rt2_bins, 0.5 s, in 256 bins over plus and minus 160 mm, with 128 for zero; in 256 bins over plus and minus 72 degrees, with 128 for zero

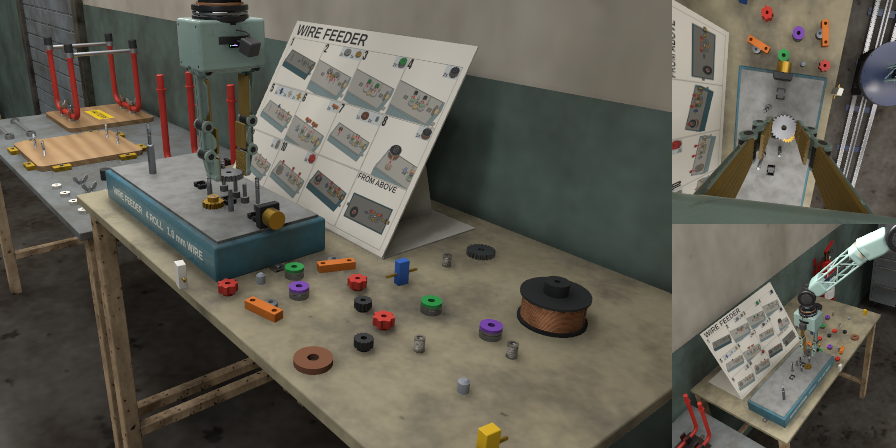R 820 315 979, 0 -1 -100, -100 0 0, 44. Base. Camera 309 -643 1308, 57 73 -38, 79 -61 1

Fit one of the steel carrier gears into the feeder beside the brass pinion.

0 128 128 122 128 128 128 205 128 128 128
